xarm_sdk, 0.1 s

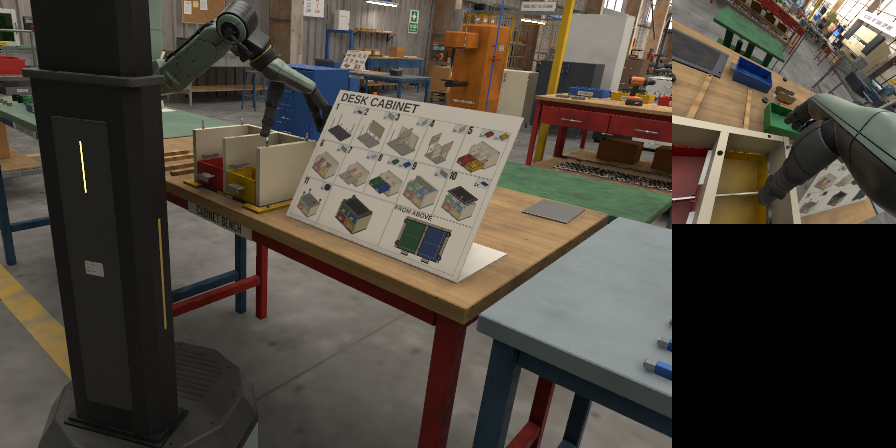R 91 -363 1026, 4 -5 -100, 59 -81 6, 115, tips 19 -13 148, 27 125 149, 6 125 150, -16 126 145. Base. Camera -1051 -748 1233, 91 22 -34, 25 -97 6
arm.set_servo_cartesian([90.8, -362.6, 1026.3, 176.5, 0.0, 36.1])
arm.set_gripper_position(850)
arm.move_thumb(19.3, -12.9, 147.5)
arm.move_index(27.2, 125.0, 149.1)
arm.move_middle(5.6, 125.4, 150.0)
arm.move_ring(-16.1, 126.1, 145.4)
base.move(0.0, 0.0, 0.0)

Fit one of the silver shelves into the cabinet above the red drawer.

arm.set_servo_cartesian([98.2, -375.2, 1033.2, 177.1, 0.8, 33.6])
arm.set_gripper_position(838)
arm.move_thumb(19.3, -9.9, 148.5)
arm.move_index(27.2, 119.0, 150.1)
arm.move_middle(5.6, 122.4, 150.0)
arm.move_ring(-16.1, 123.1, 145.4)
